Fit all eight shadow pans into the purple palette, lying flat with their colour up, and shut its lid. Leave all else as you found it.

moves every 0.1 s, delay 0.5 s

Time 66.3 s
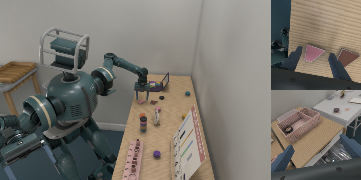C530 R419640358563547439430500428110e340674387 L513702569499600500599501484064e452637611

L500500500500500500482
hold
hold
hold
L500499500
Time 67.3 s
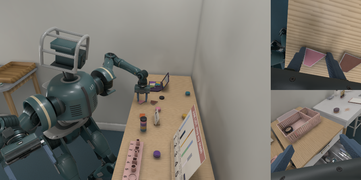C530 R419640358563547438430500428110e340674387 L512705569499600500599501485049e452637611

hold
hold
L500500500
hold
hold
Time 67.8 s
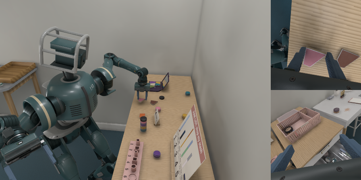C530 R419640358563547438430500428110e340674387 L513700569499600500599501485049e451637611

L502493503500504500500
L505486507500510500500
L512482517500518500500
L520482528500525500500
L529485540501530500500e510501500
L535489547501532500500e516503500
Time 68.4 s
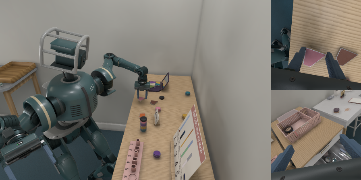C530 R419640358563547438430500428110e340674387 L513699569499600500599501485049e451637611

L538494551500533500500e520505500
L538498553500533499500e523503499
L539503553500533499500e525503498
L538508552501534499500e530502496
L534513545501534499500e531503495
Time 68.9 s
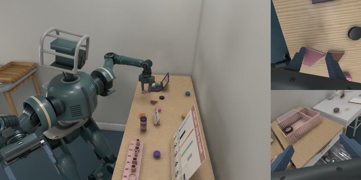C530 R419640358563547439430500428110e340674387 L523690582499600500585501447049e453637611

L528516538501533499500e528505495
L520518528501528499500
L514519519501522499500
L508516510501514500500
L504511504501507500500
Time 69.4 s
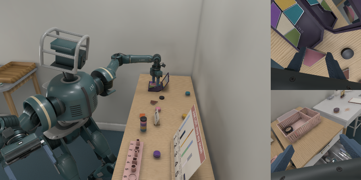C530 R419640358563547439430500428110e340675387 L542691609499600499540500409049e466638610

hold
hold
hold
L500501499
hold
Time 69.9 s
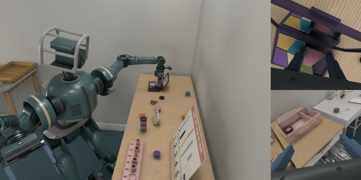C530 R419640358563547438430500428110e340675388 L550699620499600500502500400049e476640608

L500503500
L500504500
L500505500
L500504500
L500503500
L500502500
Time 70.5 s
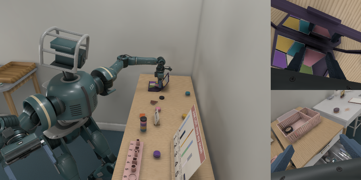C530 R419640358563547438430500428110e340675387 L550701620500600501501501400049e476640608

L501501501
L501501502
L500500502
hold
hold
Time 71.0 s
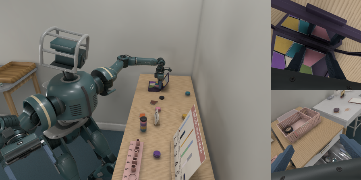C530 R419640358563547438430500428110e340674387 L550703620500600501501501400049e476641608

hold
L500500500499500500510
L500500500499500500506
hold
hold
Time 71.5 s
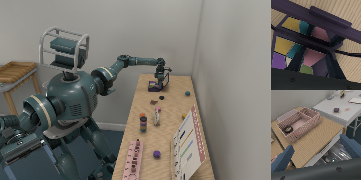C530 R419640358563547438430500428110e340674387 L550703621500600501501501400049e477641608

hold
L500496500
L500492500
L500486500
L500483500
L500487500
hold
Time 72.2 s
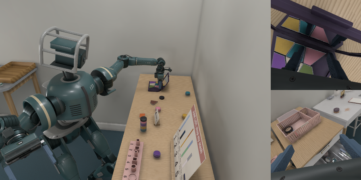C530 R419640358563547438430500428110e340674387 L550703621500600500501500400055e477641608

hold
hold
L496495496501502500500e496504502
L492490490501505500500e490503503
L484488480500511499500e480497505
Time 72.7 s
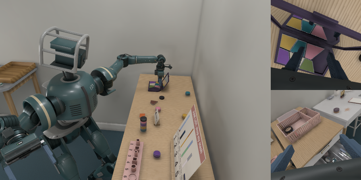C530 R419640358563547438430500428110e340674387 L550696621500600500501500400055e476639608

L477490470500516500500e473497506
L470491459500522500500e468498506
L466492452499526500500e468500505
L464495447499528501500e473499503
L466496445500528501500e478500502
L468498443500529501500e486502501
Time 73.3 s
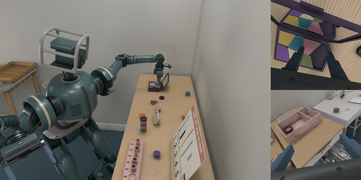C530 R419640359563547438430500428110e340674387 L547693616500600500494500400055e472640609

L471499443499529500500e493502500
L475500441499528501500e504501500
L478501439499528501500e514502500
L482502438499529501500e528502497
L484504437499529501500e539503495
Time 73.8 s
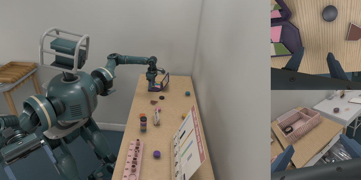C530 R419640358563547438430500428110e340674387 L530690592500600501451501413055e458639611

L488505436500528501500
L491505437500528500500
L493507443499527500500
L495508451499524500500
L496510462499519501500
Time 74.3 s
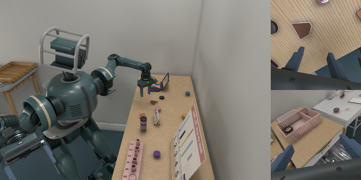C530 R419640359563547438430500428110e340674387 L517690561500600500414500449055e461640611

L497510472499514501500
L499509484499508500500
L500507492500504500500
L500504497
hold
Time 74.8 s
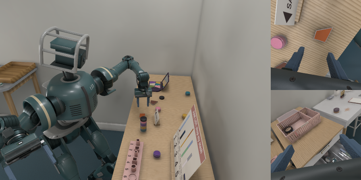C530 R419640358563547438430500428110e340675387 L513693531500600501400500495055e490640602

hold
hold
L500508500
L499516501499500500500
L499518501
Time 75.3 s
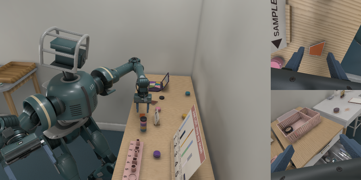C530 R419640358563547438430500428110e340674387 L512697523499600501400499510055e499641596

L499515501499499499500
L500511500
L500507500
hold
hold
L500500500
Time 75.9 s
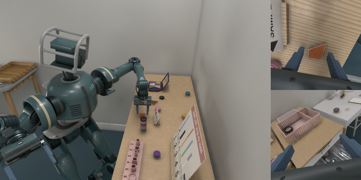C530 R419640358563547439430500428110e340674387 L511702523499600500400499509055e498641597

L500500500500500500480
hold
hold
hold
hold
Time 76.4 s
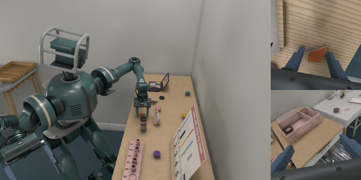C530 R419640358563547438430500428110e340674387 L511705523500600499400500509055e498641597

hold
L500498500500500500496
L500495500
L500489500
L500483500
L500484500
L499492500
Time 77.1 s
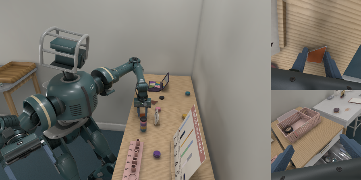C530 R419640358563547439430500428110e340674387 L511705523500600499400500509038e498641597

L500498500
hold
L500500500
L500497502500499500500e499504501
L501491506500497500500
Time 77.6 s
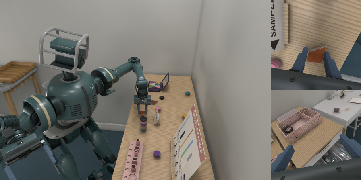C530 R419640358563547438430500428110e340674387 L511699523500600499400500509038e498641597

L503486513500493500500
L505485521500489500500
L507488528501484500500
L508491531500479500500
L507493531500474500500
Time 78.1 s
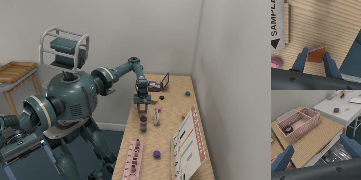C530 R419640358563547438430500428110e340674387 L511699523500600499400500508038e497641597

L507494531500470500500
L508495531500468500500e473501509
L508496532500467500500
L508497532500466500500
L507498532500466500500
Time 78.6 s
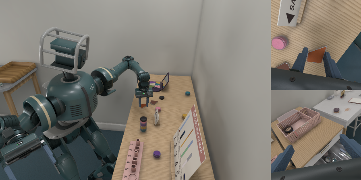C530 R419640358563547439430500428110e340674387 L514692534500600499401500485038e486640604

L508498531500466500500
L508498531501466500500e481499504
L508499531501466500500e485499502
L508500532500466500500e484499502
L508500532500466500500e487497501
